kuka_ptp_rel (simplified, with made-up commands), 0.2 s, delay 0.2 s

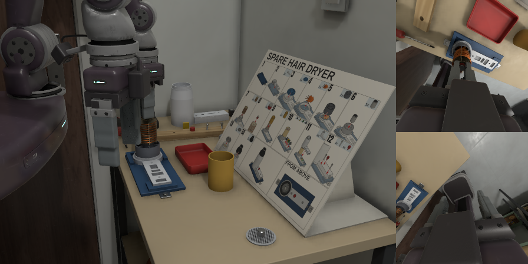R joints 1 -9 21 124 0 44 14, 315 -192 203, 1 0 -100, -26 -97 0, 71. L joints -1 5 17 132 0 27 32, 315 184 135, 0 0 -100, 52 -85 0, 14. Torso joints 648. Base. Camera 411 -738 429, 3 93 -35, 100 -3 0

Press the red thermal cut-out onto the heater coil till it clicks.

R: PTP_REL {A1 0.00, A2 0.03, A3 0.03, A4 0.00, A5 0.00, A6 -0.05, A7 0.01}
L: PTP_REL {A1 0.00, A2 0.04, A3 0.02, A4 -0.01, A5 0.01, A6 -0.05, A7 -0.01}
L: GRIP(25.3)
